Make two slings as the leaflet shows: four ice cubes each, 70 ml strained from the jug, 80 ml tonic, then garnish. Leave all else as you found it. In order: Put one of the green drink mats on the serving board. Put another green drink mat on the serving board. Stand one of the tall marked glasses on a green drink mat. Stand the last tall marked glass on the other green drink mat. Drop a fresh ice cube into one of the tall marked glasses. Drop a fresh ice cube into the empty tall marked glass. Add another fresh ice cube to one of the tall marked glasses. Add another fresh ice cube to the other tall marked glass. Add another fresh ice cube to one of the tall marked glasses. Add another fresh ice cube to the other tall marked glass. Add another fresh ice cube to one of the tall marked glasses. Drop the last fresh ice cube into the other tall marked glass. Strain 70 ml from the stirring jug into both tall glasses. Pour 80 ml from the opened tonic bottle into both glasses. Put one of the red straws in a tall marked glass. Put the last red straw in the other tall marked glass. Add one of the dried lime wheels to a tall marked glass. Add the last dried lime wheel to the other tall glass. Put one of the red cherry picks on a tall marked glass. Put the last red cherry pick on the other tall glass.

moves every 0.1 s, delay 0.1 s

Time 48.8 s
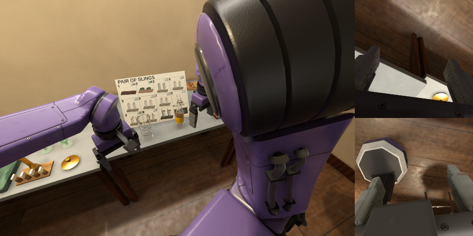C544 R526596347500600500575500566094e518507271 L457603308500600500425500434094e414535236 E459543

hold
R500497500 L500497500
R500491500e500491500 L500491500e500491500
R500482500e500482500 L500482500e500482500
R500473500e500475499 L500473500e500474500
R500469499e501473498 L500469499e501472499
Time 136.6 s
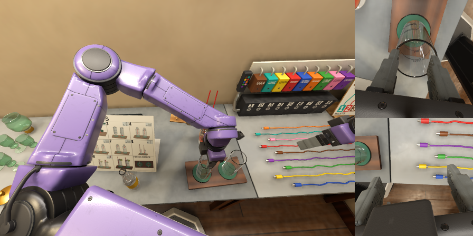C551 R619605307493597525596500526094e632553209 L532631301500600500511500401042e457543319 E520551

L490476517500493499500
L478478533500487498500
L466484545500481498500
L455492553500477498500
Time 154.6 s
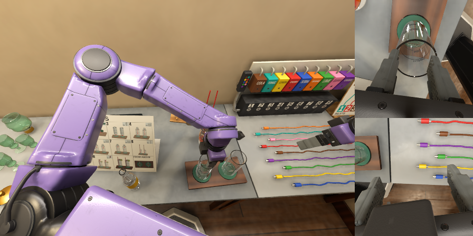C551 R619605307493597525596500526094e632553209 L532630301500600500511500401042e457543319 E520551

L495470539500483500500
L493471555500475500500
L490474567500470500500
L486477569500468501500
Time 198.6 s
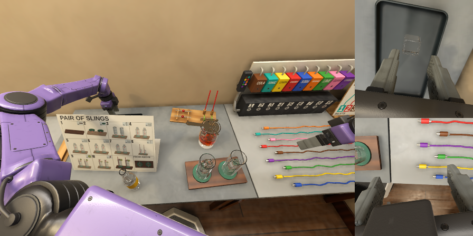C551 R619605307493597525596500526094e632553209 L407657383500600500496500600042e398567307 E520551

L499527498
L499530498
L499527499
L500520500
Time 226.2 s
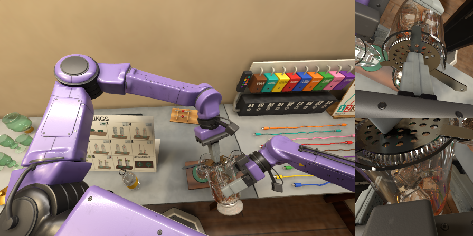C551 R540628277422551464519574564093e629562237 L535614294523582448409500459000e440550322 E520551

hold
hold
hold
hold
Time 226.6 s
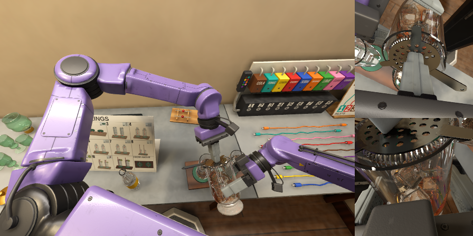C551 R540628277422551464519574564093e629562237 L535614294523582448409500459000e440550322 E520551

hold
hold
hold
hold
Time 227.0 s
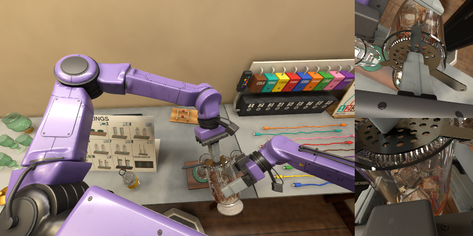C551 R540628277422551464519574564093e629562237 L535614294523582448409500459000e440550322 E520551

hold
hold
hold
hold
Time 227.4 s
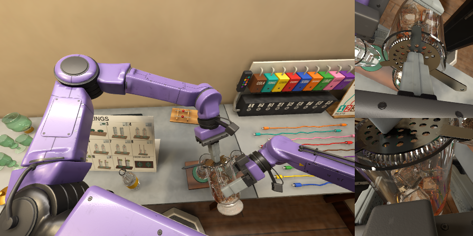C551 R540628277422551464519574564093e629562237 L535614294523582448409500459000e440550322 E520551

hold
hold
hold
hold
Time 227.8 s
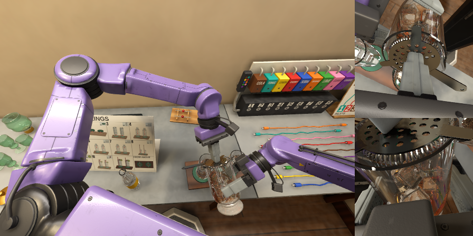C551 R540628277422551464519574564093e629562237 L535614294523582448409500459000e440550322 E520551

hold
hold
hold
hold
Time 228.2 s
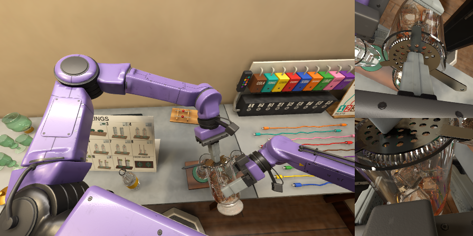C551 R540628277422551464519574564093e629562237 L535614294523582448409500459000e440550322 E520551

hold
hold
hold
hold
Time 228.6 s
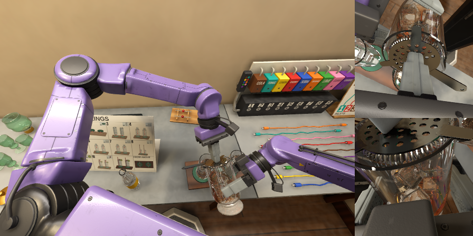C551 R540628277422551464519574564093e629562237 L535614294523582448409500459000e440550322 E520551

hold
hold
hold
hold
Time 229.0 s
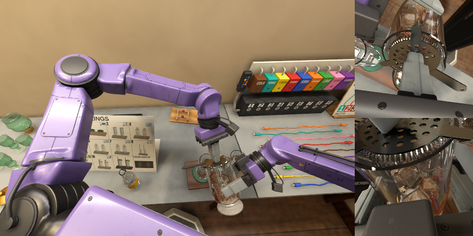C551 R540628277422551464519574564093e629562237 L535614294523582448409500459000e440550322 E520551

hold
hold
hold
hold
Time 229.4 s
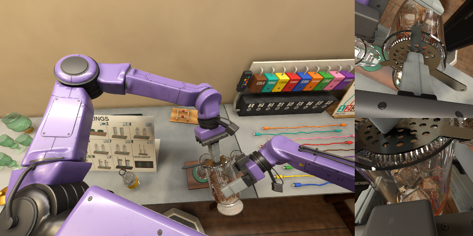C551 R540628277422551464519574564093e629562237 L535614294523582448409500459000e440550322 E520551

hold
hold
hold
hold
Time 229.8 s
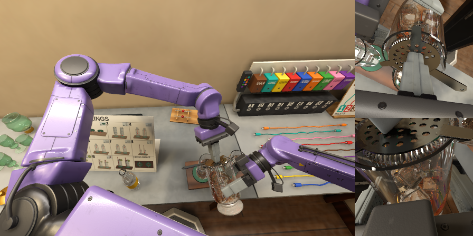C551 R540628277422551464519574564093e629562237 L535614294523582448409500459000e440550322 E520551

hold
hold
hold
hold
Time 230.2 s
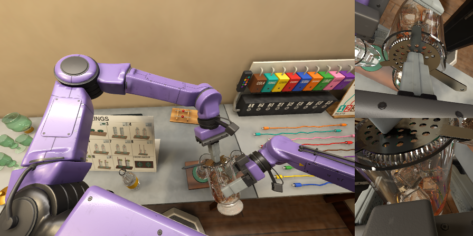C551 R540628277422551464519574564093e629562237 L535614294523582448409500459000e440550322 E520551

hold
hold
hold
hold
